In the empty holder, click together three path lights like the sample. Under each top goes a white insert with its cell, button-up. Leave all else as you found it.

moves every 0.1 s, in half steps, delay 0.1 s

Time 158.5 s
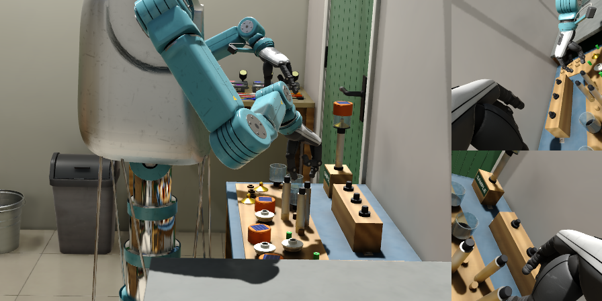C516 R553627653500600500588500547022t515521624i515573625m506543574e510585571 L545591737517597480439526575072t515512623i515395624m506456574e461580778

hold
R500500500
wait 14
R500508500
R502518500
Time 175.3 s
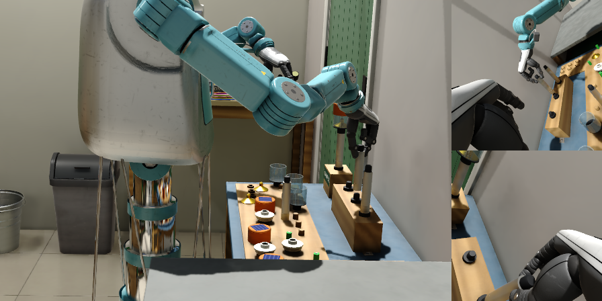C516 R590615665499600500585501552008t515530624i515561625m507545562e531572590 L545591737517597480439526575072t515512623i515395624m506456574e461580778

hold
hold
hold
R500506500
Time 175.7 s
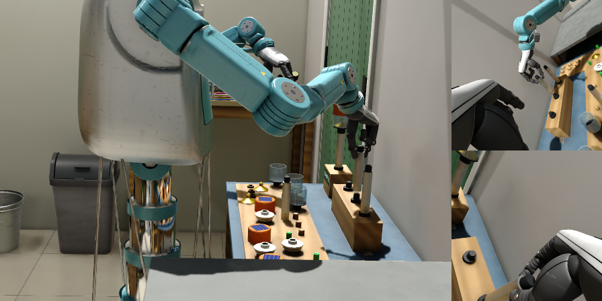C516 R590615665499600500586501551008t515530624i515561625m507545562e531573590 L545591737517597480439526575072t515512623i515395624m506456574e461580778

R500510500
R498512500
R498512500
R500512500
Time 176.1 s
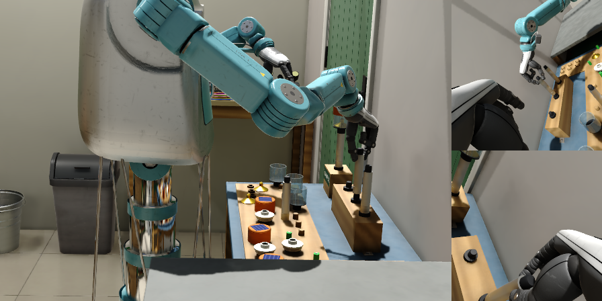C516 R590617665500600500586500551008t515530624i516561625m507545562e531573590 L545591737517597480439526575072t515512623i515395624m506456574e461580778

R500510500
hold
hold
hold
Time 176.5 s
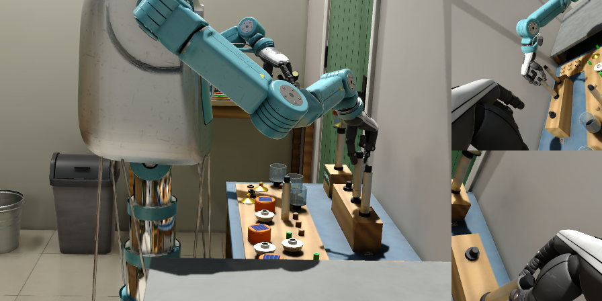C516 R590619665499600500586501551008t515530624i516561625m507545562e530574590 L545591737517597480439526575072t515512623i515395624m506456574e461580778

R500506500
R500514500t503521493i503481493m500500501
R500520500t504528489i505475489
R500520498i505474489
R498524496498500500500
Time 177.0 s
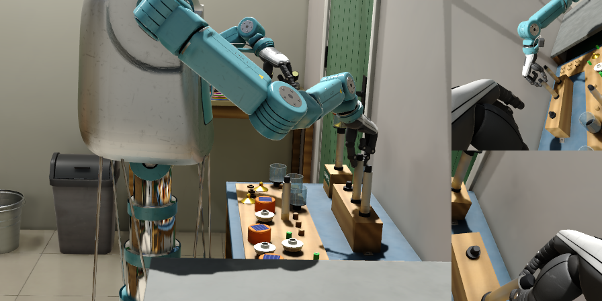C516 R590621665500600500586500551007t515531624i515561625m507545563e530575591 L545591737517597480439526575072t515512623i515395624m506456574e461580778

R496530494m500501500
R496536494
R498530496
R496522496
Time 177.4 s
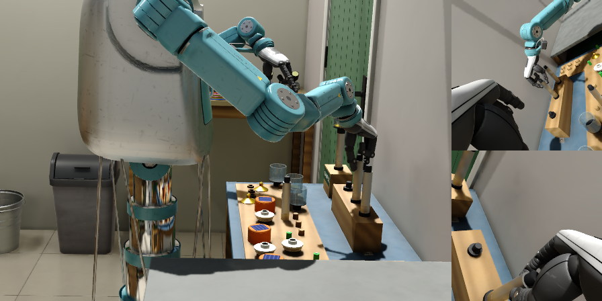C516 R590623665501600500586500552007t516531624i515561625m507545563e529576591 L545591737517597480439526575072t515512623i515395624m506456574e461580778

hold
hold
Rt501527490i505473488m500499500
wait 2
R498514498
R498508500t501521493i503479492
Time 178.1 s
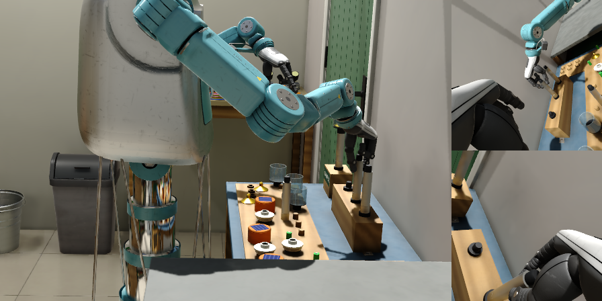C516 R590624664501600500586499552007t517531624i516561625m507545562e529576591 L545591737517597480439526575072t515512623i515395624m506456574e461580778

R500502500t500507498i501493498
R500498500t500499500i500501500m500501500
R500496500t500499500
R500496502t500499500i500502500
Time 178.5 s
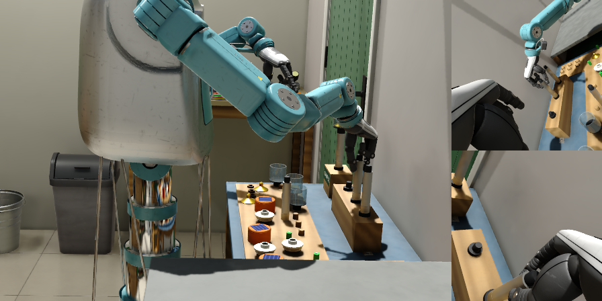C516 R590624664500600499586500551009t517530624i516562625m507545562e529576591 L545591737517597480439526575072t515512623i515395624m506456574e461580778

R500496502t500498500i500502500
Rt500495500i500506500m500499501
Rt499493500i500508500m500499504
Rt499495500i500506500m500498507
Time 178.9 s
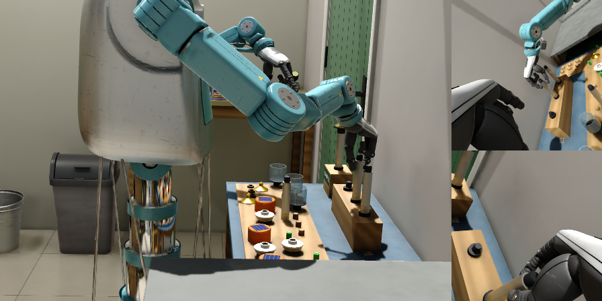C516 R590623665500600499586501551013t517527624i516565625m507546562e529576591 L545591737517597480439526575072t515512623i515395624m506456574e461580778

Rm500499508
R500494500m500499507
R500482500m499500506
R500464500t499500500m499500505
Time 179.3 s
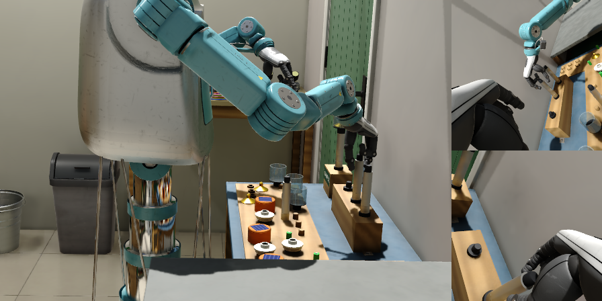C516 R590622665500600499586500551020t516522624i516571625m507544570e529575591 L545591737517597480439526575072t515512623i515395624m506456574e461580778

R500444500m500500502e516476490
R488438502
R464450508500498500500
R440476513500496500500t500499500i499501500
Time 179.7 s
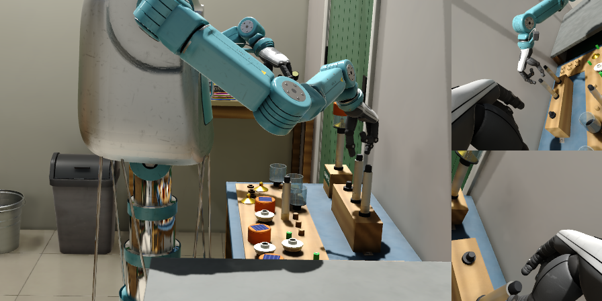C516 R589612665500600499586500551020t515522624i516571625m506543575e532572589 L545591737517597480439526575072t515512623i515395624m506456574e461580778

R420510517500494500500
R408534519
R404542519500496500500
R406544521500494500500
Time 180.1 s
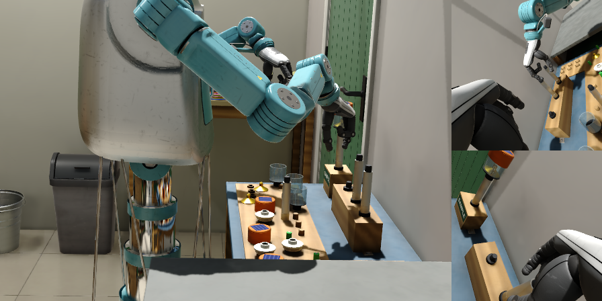C516 R573612668500600500584500554021t515522624i515572625m507543575e528576587 L545591737517597480439526575072t515512623i515395624m506456574e461580778

R410544523500494502500e468532502
R420544523500494502500e472528506
R432540523e472526508
R450534517500496500500
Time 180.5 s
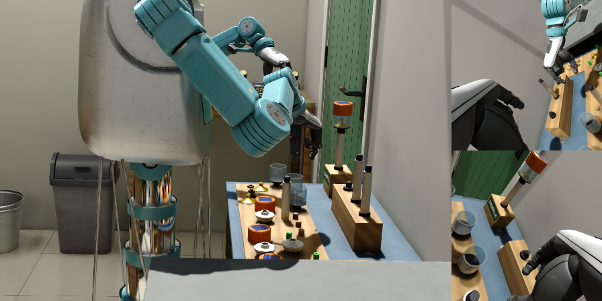C516 R554622673500600500582500557021t515521624i515572625m507543575e520584587 L545591737517597480439526575072t515512623i515395624m506456574e461580778

R470526512
R484520506
hold
hold
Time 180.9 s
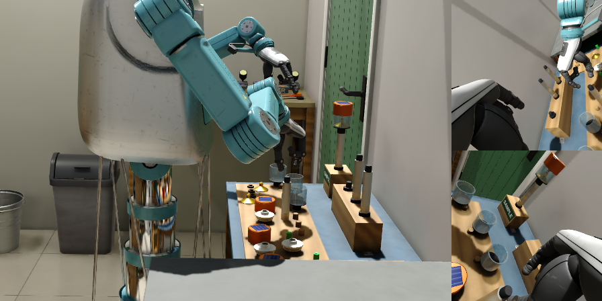C516 R546627676500600500581500559021t515521624i515572625m507543575e516587589 L545591737517597480439526575072t515512623i515395624m506456574e461580778

hold
hold
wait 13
R500510500
R500520500
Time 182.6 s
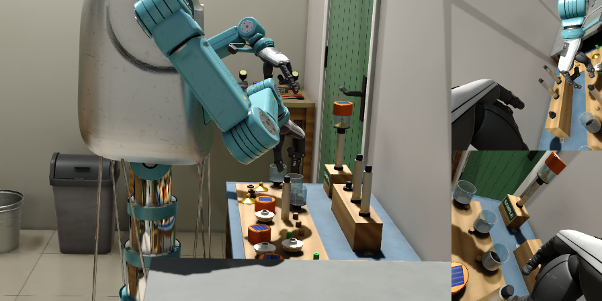C516 R546628676500600500581500559021t515521624i515572625m507543575e516587589 L545591737517597480439526575072t515512623i515395624m506456574e461580778

R500528500
R500534498t500503500i500497500
R500536500t500505500i500495500
R500534500i500495500
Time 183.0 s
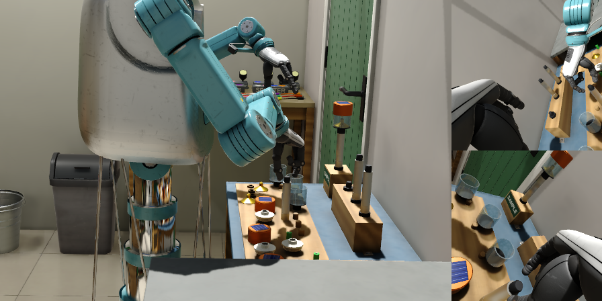C516 R546634675500600500581500559020t515523624i515571625m507543574e515589589 L545591737517597480439526575072t515512623i515395624m506456574e461580778

R500528500t500504500i500494500
R500520500t500504500i500494500
R500510500t500504500i500494500
Rt500504500i501494500
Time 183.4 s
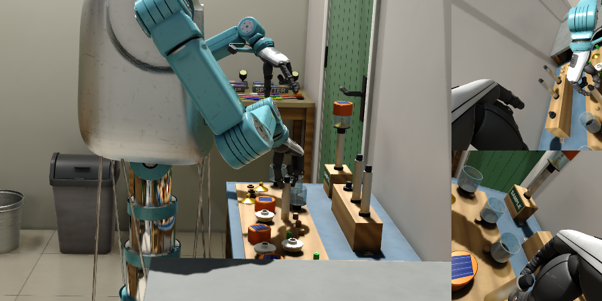C516 R546640675500600500581500559011t515528624i515564626m507543574e513590589 L545591737517597480439526575072t515512623i515395624m506456574e461580778

Rt500501500
Rt500504499i501495498m500500499
Rt501509497i501491496m500500497
Rt502514496i502488495
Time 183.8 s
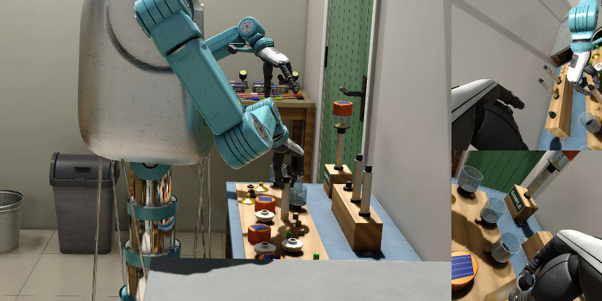C516 R546640675500600500581500559009t515528624i516561625m507544574e512590589 L545591737517597480439526575072t515512623i515395624m506456574e461580778

Rt501513496m500500497
Rm500500497
Rm500500497
Rm500500497
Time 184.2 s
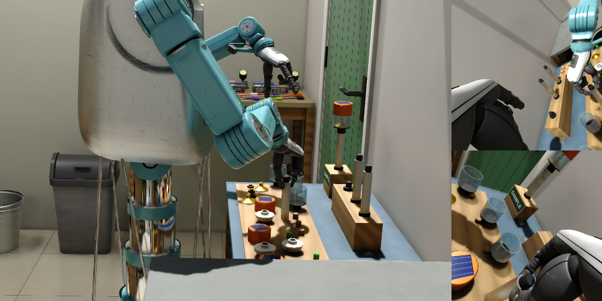C516 R546640675500600500581500559008t515530624i516561625m507544570e512590589 L545591737517597480439526575072t515512623i515395624m506456574e461580778

hold
Rm500500497
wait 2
Rm500500497
hold
R500492500
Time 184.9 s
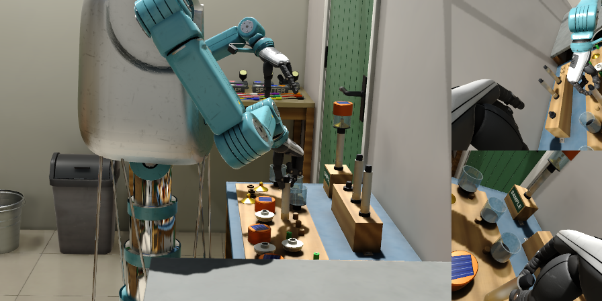C516 R546640675500600500581500559008t515530624i516561625m507544566e512590589 L545591737517597480439526575072t515512623i515395624m506456574e461580778

R500480500t502512497m500501498
R508468502
R524460502
R546454507500498502500e540472508
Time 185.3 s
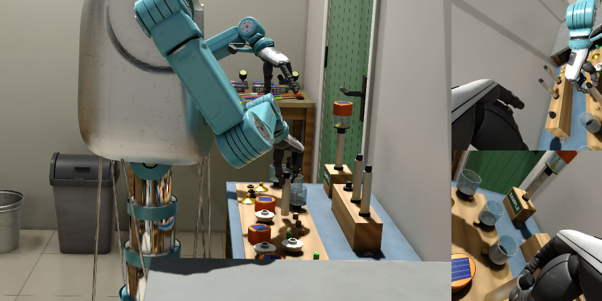C516 R547636676500600500581500559008t516530624i516561625m507545563e514590589 L545591737517597480439526575072t515512623i515395624m506456574e461580778

R568454511500496502500
R584454515500494500500
R588454515500494500500
R588452513500496500500
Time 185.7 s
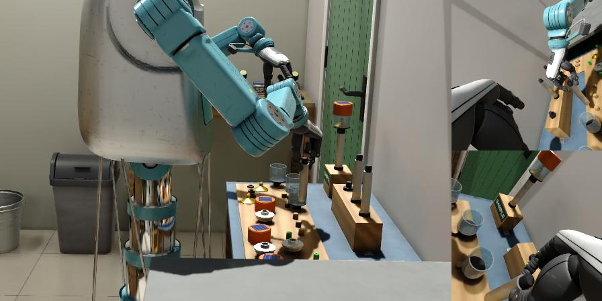C516 R560626678499600500579501561008t516530624i516561625m507545562e523583592 L545591737517597480439526575072t515512623i515395624m506456574e461580778

R588454513498496502500
R586454519498494500500
R580454529500494500500
R566466537500496500500
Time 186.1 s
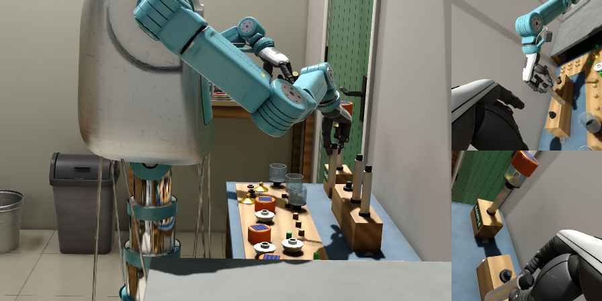C516 R579617681499600498577502564008t516530624i516561625m507545562e532574599 L545591737517597480439526575072t515512623i515395624m506456574e461580778

R548486541500496500500
R528504532
R512518516
R504518504
